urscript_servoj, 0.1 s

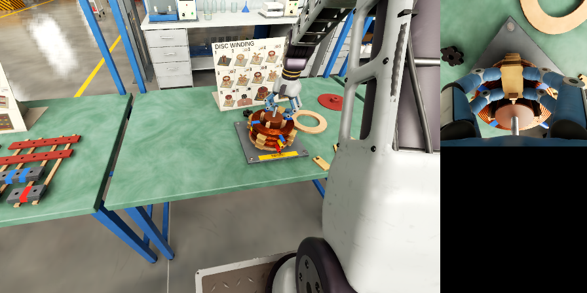R joints 16 34 96 0 50 121, 845 -162 946, 0 0 -100, -73 -69 0, 29, tips 19 -24 130, 18 20 130, -18 21 130, -18 -23 130. Torso joints 402. Base. Camera 294 176 1374, 68 -12 -72, -17 -99 0
servoj([0.2817, 0.5959, 1.6782, -0.0017, 0.8709, 2.1060])
rq_move(197)
set_thumb([0.019, -0.024, 0.130])
set_index([0.018, 0.020, 0.130])
set_middle([-0.018, 0.021, 0.130])
set_ring([-0.018, -0.023, 0.130])
set_torso([0.402])
set_base([0.000, 0.000, 0.0000])

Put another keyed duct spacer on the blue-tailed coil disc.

servoj([0.2796, 0.5920, 1.6812, -0.0029, 0.8701, 2.1080])
set_thumb([0.019, -0.024, 0.129])
set_index([0.018, 0.020, 0.129])
set_base([0.000, 0.000, -0.0001])
